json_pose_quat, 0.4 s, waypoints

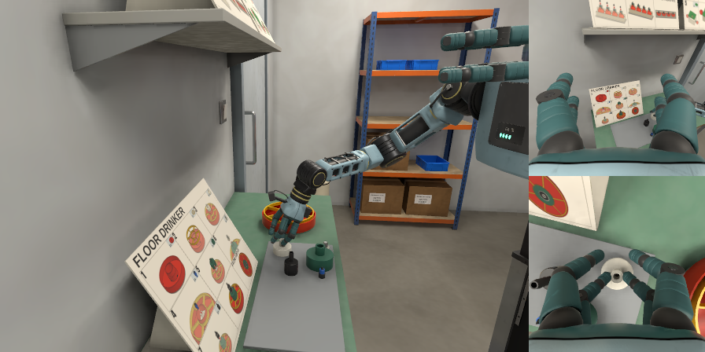R 562 -343 63, 44 -5 -90, -11 -99 0, 31, tips 19 -24 131, 19 24 131, -19 15 132, -19 -15 132. L 477 151 567, 76 -65 -7, -65 -76 1, 112, tips 19 66 131, 19 -66 131, -19 -66 131, -19 66 131. Base. Camera 814 531 560, -22 -92 -31, -97 24 -1
{"right": {"position": [0.562, -0.343, 0.063], "rotation": [0.011, 0.972, -0.056, 0.228], "gripper": 0.031, "thumb": [0.019, -0.024, 0.131], "index": [0.019, 0.024, 0.131], "middle": [-0.019, 0.015, 0.132], "ring": [-0.019, -0.015, 0.132]}, "left": {"position": [0.477, 0.151, 0.567], "rotation": [0.240, 0.688, -0.249, 0.638], "gripper": 0.112, "thumb": [0.019, 0.066, 0.131], "index": [0.019, -0.066, 0.131], "middle": [-0.019, -0.066, 0.131], "ring": [-0.019, 0.066, 0.131]}, "base": [0.000, 0.000, 0.000]}

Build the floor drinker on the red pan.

{"right": {"position": [0.562, -0.343, 0.083], "gripper": 0.032, "thumb": [0.019, -0.024, 0.132], "middle": [-0.019, 0.002, 0.127], "ring": [-0.019, -0.001, 0.127]}, "left": {"rotation": [0.239, 0.688, -0.249, 0.638]}}
